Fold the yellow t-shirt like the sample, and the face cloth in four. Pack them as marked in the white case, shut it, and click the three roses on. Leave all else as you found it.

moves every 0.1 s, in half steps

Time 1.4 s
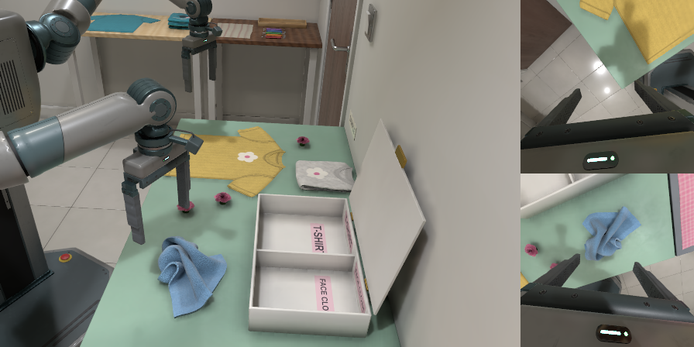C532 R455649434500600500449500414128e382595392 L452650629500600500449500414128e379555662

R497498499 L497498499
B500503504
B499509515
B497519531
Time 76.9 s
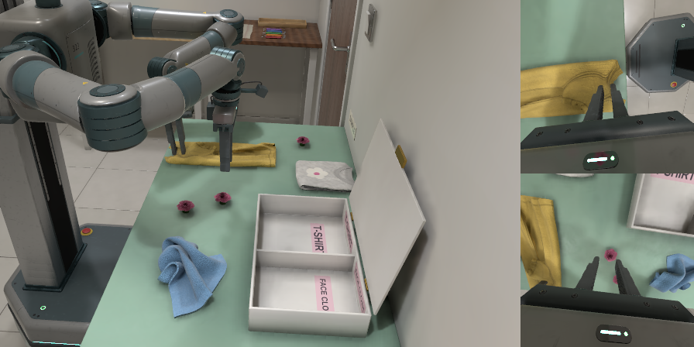C532 R483653500500600500495500400039e439585427 L442680560511599499401511500017e475599633

L501504502500500500497
hold
L499504503500500500496
L501504502
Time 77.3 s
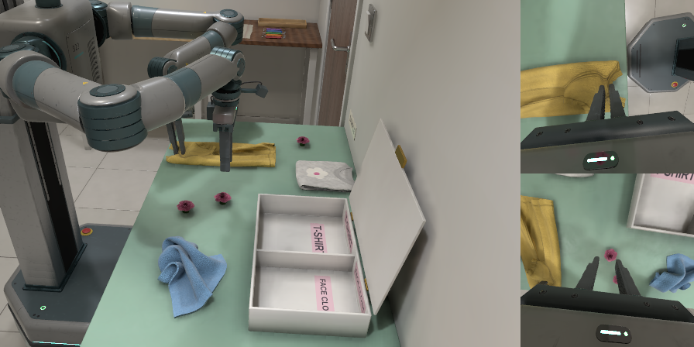C532 R483653500500600500495500400039e439585427 L443679560512599499401512500010e475599633

L499504503501500502497
hold
L499504503501500502497
L501504502
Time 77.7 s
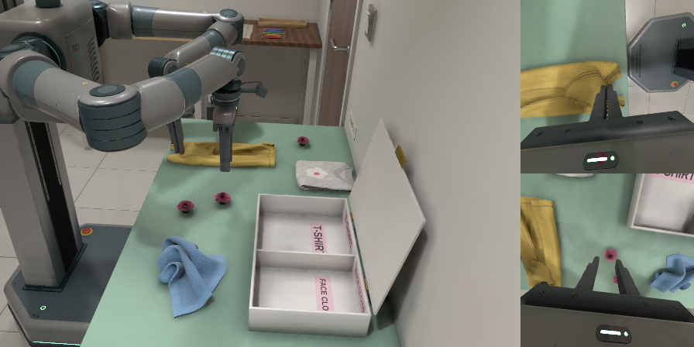C532 R483653500500600500495500400039e439585427 L443679560511599499401511500003e475599633

hold
L501504502
L501504502
hold
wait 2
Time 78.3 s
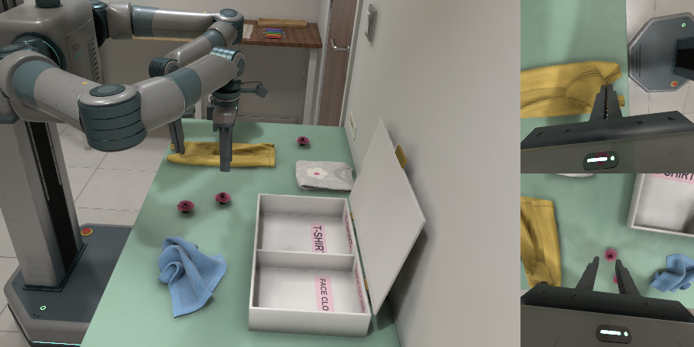C532 R483653500500600500495500400039e439585427 L443679560511599500401511501003e475599634

L501496502
L501486502499500503500
L504474503500500504500
L505462502499500507500
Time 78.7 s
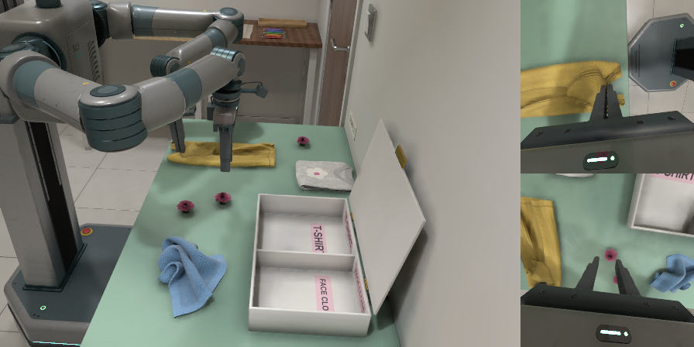C532 R483653500500600500495500400039e439585427 L444677560510600499400510501003e475598634

L512450501500498509500
L516446501501498511500
L522444500501498511500
L528446502501500511500
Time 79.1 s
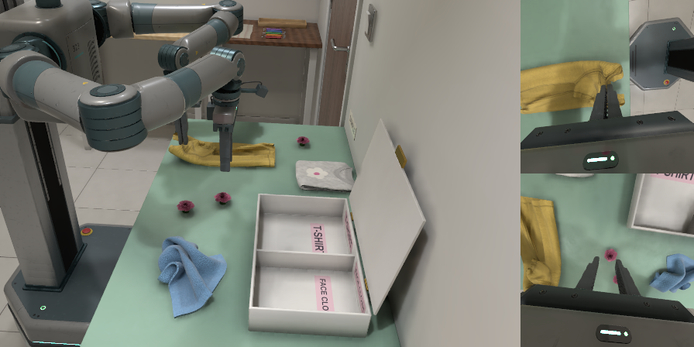C532 R483653500500600500495500400039e439585427 L447669560504600500400504500003e475593637

L532448502501500511500
L535452503500500509500
L539456503500500509500
L543458502500500509500
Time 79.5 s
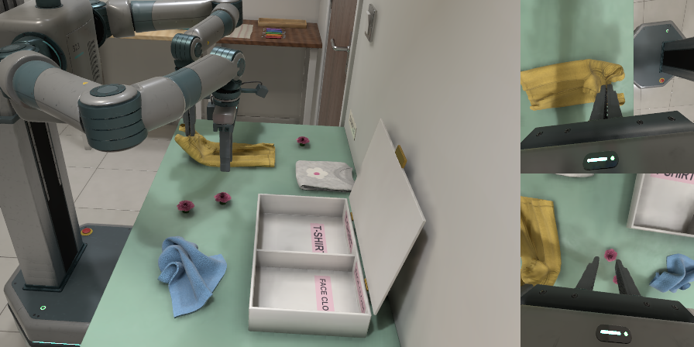C532 R483653500500600500495500400039e439585427 L452662560499600500400499500003e474588641

L546462503500500509500
L548464504500498509500
L550468503500498509500
L552470502500498509500
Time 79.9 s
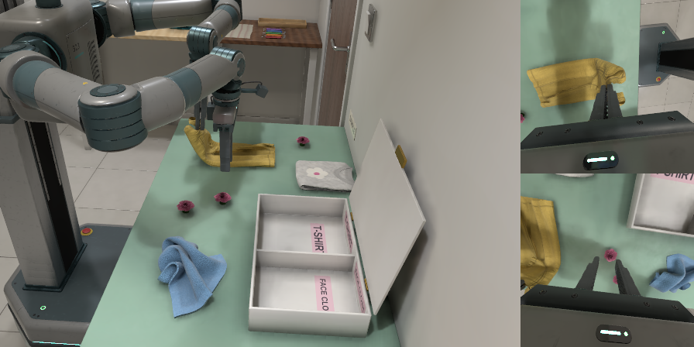C532 R483653500500600500495500400039e439585427 L460657560494600500400494499003e473586644

L552474502500500509500
L555478503499500507500
L555480503499500507500
L556484502499500507500
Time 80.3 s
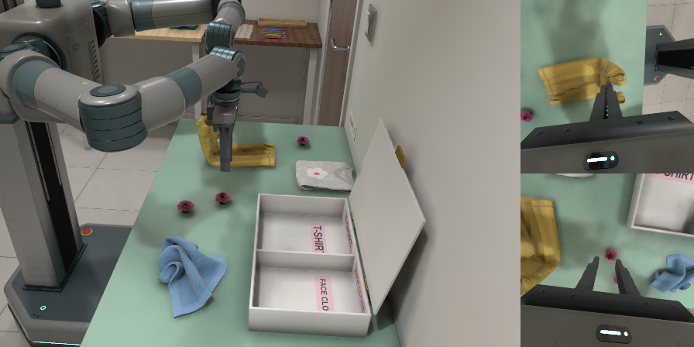C532 R483653500500600500495500400039e439585427 L469653560489599500401489499003e473586645

L557486504502500508500e502498490
L557490504502500508500e502498490
L557494504502498508500
L556498502499498507500
